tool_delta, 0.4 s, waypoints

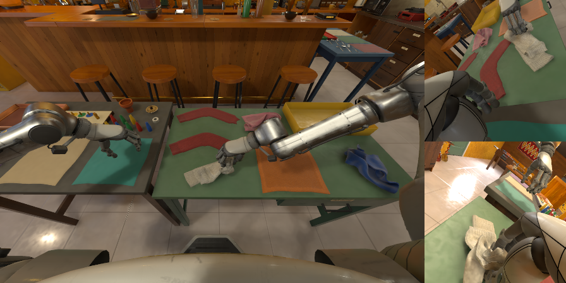R 68 534 322, -17 99 0, -99 -17 -3, 12, tips 17 41 133, 25 67 134, 6 70 135, -12 66 131. L -341 457 331, 0 100 0, -87 0 -50, 69, tips 12 -8 134, 25 -94 135, 7 -93 135, -11 -94 131. Base. Head 0 50. Camera 1397, 0 77 64, 100 0 0

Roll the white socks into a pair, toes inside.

R501517463481501498496t499502500i499498500m500499500r500499500 L500500500500500500501t500500500i500500500m500500500r500500500 B500500500
